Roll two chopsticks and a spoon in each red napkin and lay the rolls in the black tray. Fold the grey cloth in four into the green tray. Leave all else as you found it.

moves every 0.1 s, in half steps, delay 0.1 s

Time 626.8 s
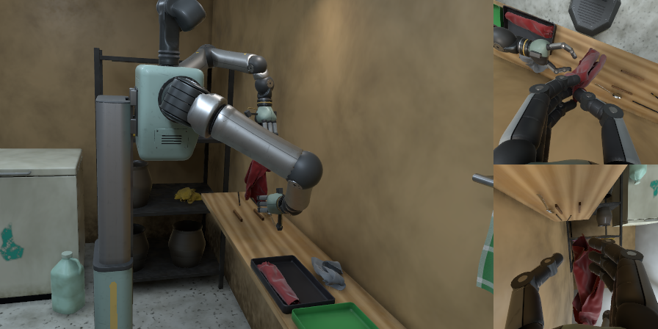C514 R531633638471531591405500470040t500471645i523528646m500528647r477528646e541567509 L523578654506598480447520582000t500505643i523497645m500489647r477496645e457496710

hold
hold
hold
hold
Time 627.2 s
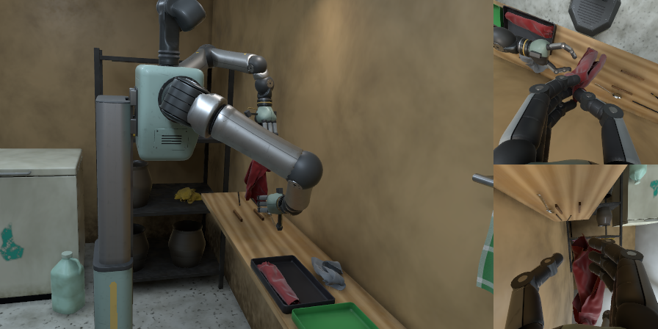C514 R531633638471531591405500470040t500471645i523528646m500528647r477528646e541567509 L523578654506598480447520582000t500505643i523497645m500489647r477496645e457496710

hold
hold
hold
hold
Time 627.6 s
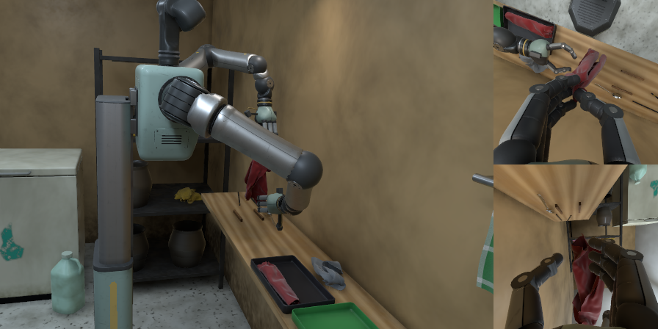C514 R531633638471531591405500470040t500471645i523528646m500528647r477528646e541567509 L523578654506598480447520582000t500505643i523497645m500489647r477496645e457496710

hold
hold
hold
hold
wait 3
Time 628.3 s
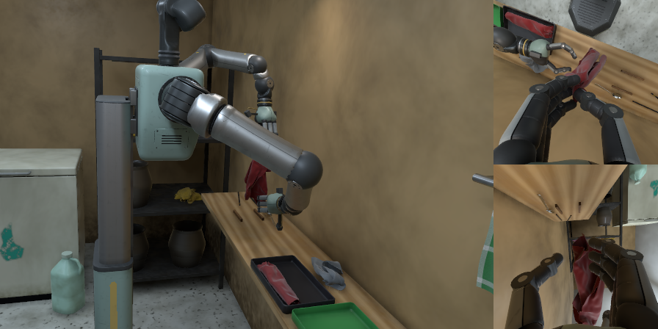C514 R531633638471531591405500470040t500471645i523528646m500528647r477528646e541567509 L523578654506598480447520582000t500505643i523497645m500489647r477496645e457496710

hold
hold
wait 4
R493502510t500501500i500499500r500499500
R491502520t500503500m500499500
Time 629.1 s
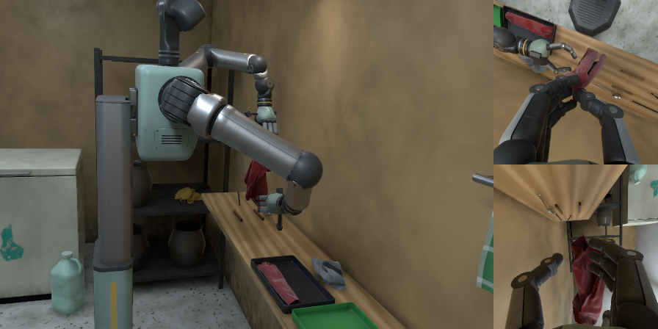C514 R531633639471531591405500470040t500471645i523528646m500528647r477528646e541567509 L523578654506598480447520582000t500505643i523497645m500489647r477496645e457496710

R487502527t500501500
R486500529t500502500i500499500m500498500r500499500e502500528
R487500523t500505499i500497500m500497500r500497500
R490502515t500500501i500500501m500499500r500501500
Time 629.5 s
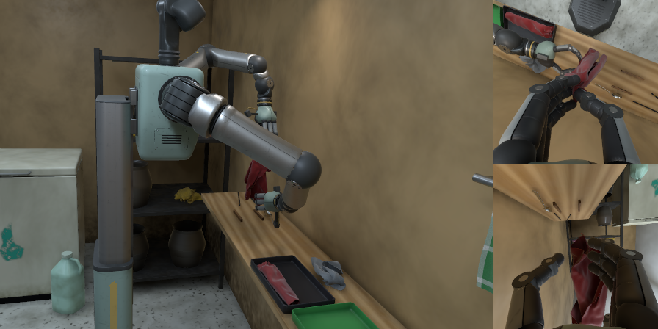C514 R528633645471531591405500470036t500472645i523527646m500526646r477527646e542568514 L523578654506598480447520582000t500505643i523497645m500489647r477496645e457496710

Rt500499500i500499500r500499500
hold
R498500499t500502500i500498500m500498500
R498500499t500501500i500499500m500499500r500501500
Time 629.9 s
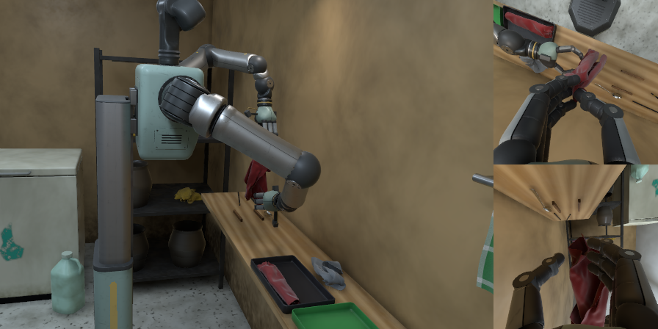C514 R527633646471531591405500470035t500473645i523526647m500525646r477526646e541568516 L523578654506598480447520582000t500505643i523497645m500489647r477496645e457496710

Rt500504499i500498500m500498500r500499500
Rt500501500
Rt500502500i500497500m500497500r500496500
Rt500502500i500496500m500497500r500496500
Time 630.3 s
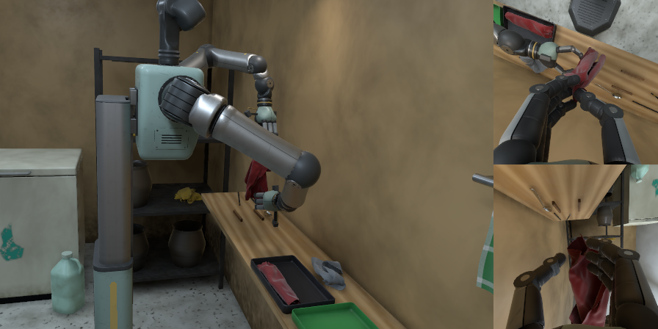C514 R527633646471531591405500470031t500475644i523524647m500524646r477525646e542568516 L523578654506598480447520582000t500505643i523497645m500489647r477496645e457496710

Rt500501500i500499500m500499500r500500501
Rt500504499i500498499m500498499r500499499
Rt500501500i500499500m500499500r500498500
Rt500502500i500498500m500499500
Rt500499501i500500501m500500501r500500501
Rt500502500i500497500m500498500r500497500
Rt500501500i500499500m500499500r500499500
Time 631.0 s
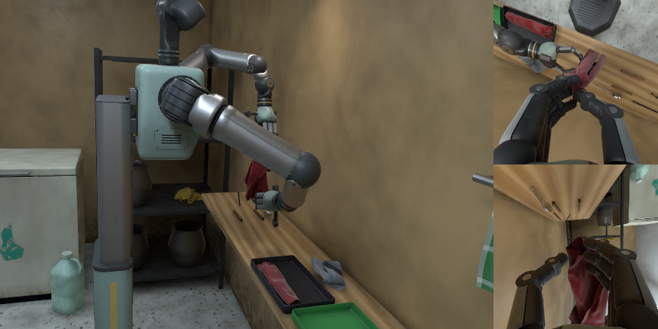C514 R527633646471531591405500470024t500478645i523520647m500520646r477521647e542568516 L523578654506598480447520582000t500505643i523497645m500489647r477496645e457496710

Rt500505499i500497499m500497499r500497499
Rt500502500i500499500m500498500r500498500
Rt500502500i500498500m500499500
Rt500499501i500500501
Rt500502500i500497500m500497500r500497500
Ri500499500m500499500r500499500
Rt500501500i500498500r500499500
hold
Rt500504499i500497499m500498500r500498499
Rt500501500i500498500m500499500r500499500
Rt500503500i500497500m500496500r500496500
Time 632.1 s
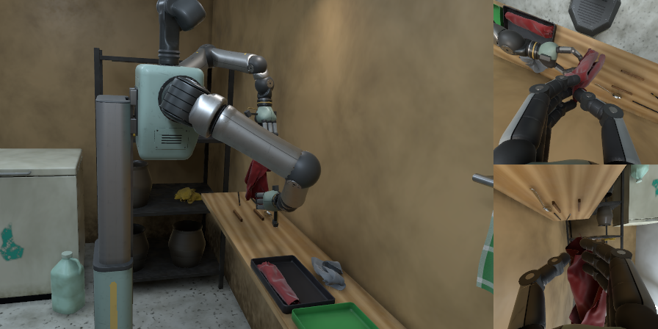C514 R527633646471531591405500470015t500483644i523515647m500516646r477516646e542568516 L523578654506598480447520582000t500505643i523497645m500489647r477496645e457496710

Rt500501500i500499500m500499500r500499500
Rt500500501i500499500
Rt500499500
Rt500503499i500498499m500498500r500498500
Rt500501500i500499500m500499500r500500501
Rt500501500m500501500r500501500
Rt500504499i500498500m500499500r500499500
Rt500502500i500498500m500497500r500497500
Rt500501500i500499500m500499500r500499500
Rt500503499i500498499m500498499r500498499
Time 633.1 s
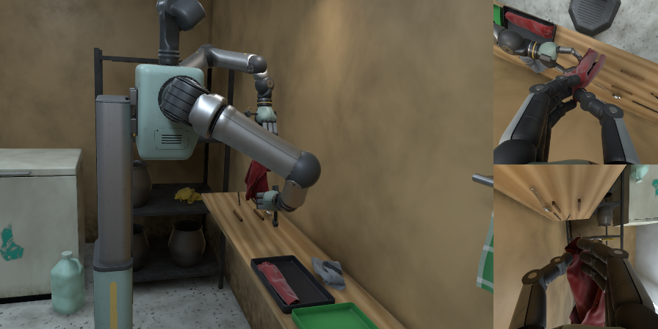C514 R527633646471531591405500470008t500487644i523511646m500513646r477513647e542568516 L523578654506598480447520582000t500505643i523497645m500489647r477496645e457496710

Rt500507498i500496499m500497499r500496499
Rt500508497i500495499m500496499r500496499
hold
Rt500504498i500497499m500497499r500497499
Rt500503499
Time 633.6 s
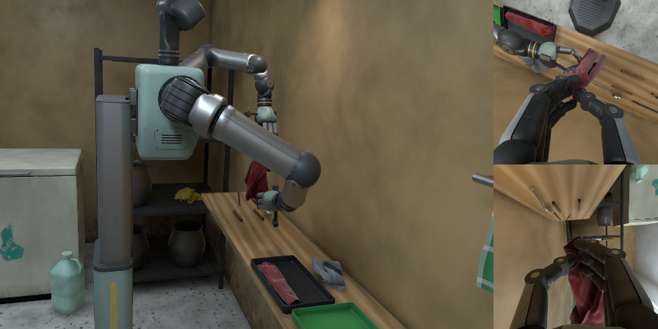C514 R527633646471531591405500470000t500492642i523507645m500510645r477510645e542568516 L523578654506598480447520582000t500505643i523497645m500489647r477496645e457496710

Rt500503499
hold
Ri500499500
Rt500503499r500499500
Rm500497499
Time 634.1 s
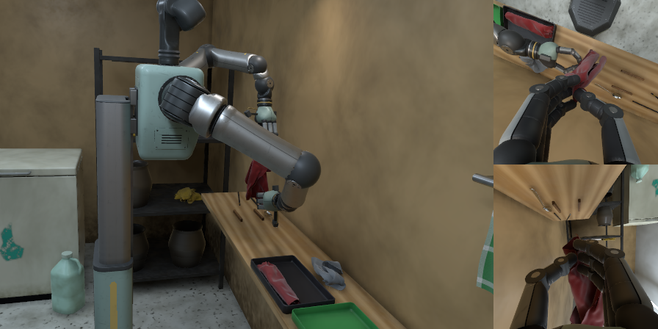C514 R527633646471531591405500470000t500493642i523505645m500510645r477508645e542568516 L523578654506598480447520582000t500505643i523497645m500489647r477496645e457496710

hold
Rt500504499m500496499
hold
Ri500499500r500499500
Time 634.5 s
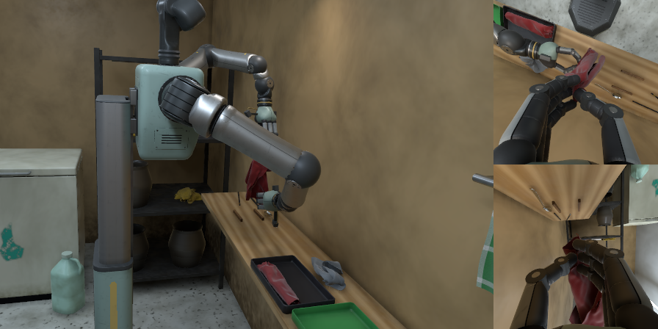C514 R527633646471531591405500470000t500494643i523504645m500511646r477507645e542568516 L523578654506598480447520582000t500505643i523497645m500489647r477496645e457496710

Rm500495499
hold
Rt500504498i500499500r500499500
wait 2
R502492486498498499500 L498504499501508498500
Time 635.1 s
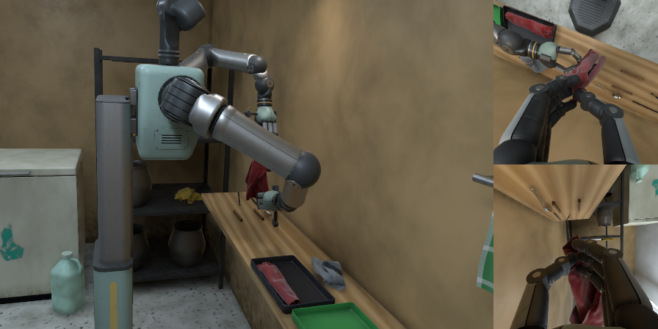C514 R527633646471531591405500470000t500494643i523503645m500510646r477506645e542568516 L523578654506598480447520582000t500505643i523497645m500489647r477496645e457496710

R507480472495498497500m500494498 L498504499502518496500
R510472465493500497500 L497504496503526495500
R510470460492500498500 L497506496503530493500
R512468457490500498500t500505498 L497506496503530493500
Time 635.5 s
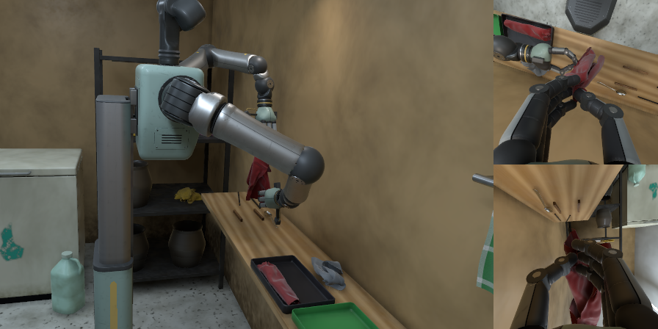C514 R529628641471535589405500469000t500494643i523503645m500510646r477505645e544561509 L523579654506598480460520590000t500505643i523497645m500489647r477496645e458496710

R513466459490500498500 L498506499501526494500
R511464463490500498500 L497508501499526493500
R509464467489500495500i500499500 L496508503499526493500
R507462470489498495500r500499500 L496506503497526492500
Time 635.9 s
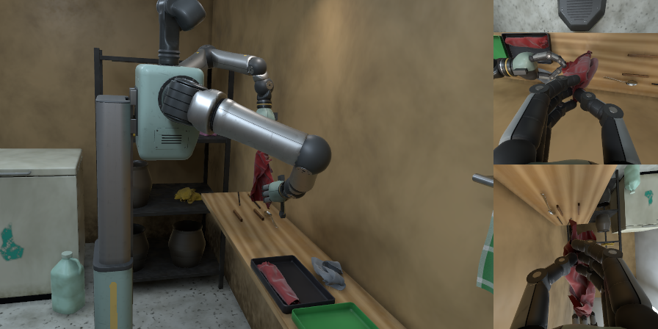C514 R532621632473543586405500470000t500494643i523503645m500510646r477505645e545552501 L523580655507598479481522596000t500505643i523497645m500489647r477496645e457498711

R507462470490498498500e507450481 L496506503495524491500e486504507
R509462471488500497500 L496508505495524491500
R509460471488500497500 L496508505494526490500
R508458473488500497500 L495508506494524490500
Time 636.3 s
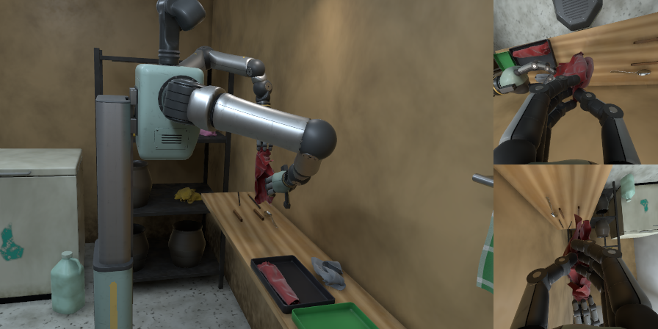C514 R535612625474551582405500470000t500494643i523502645m500510646r477505645e546541496 L522581656508596475501525597000t500505643i523497645m500489648r477496645e453500713

R505456476486498496500 L497508505494524490500
R503456479486498496500 L496508503494524488500
R505456480486500496500 L496508503494524488500
R505456485486500496500 L496508503495526487500
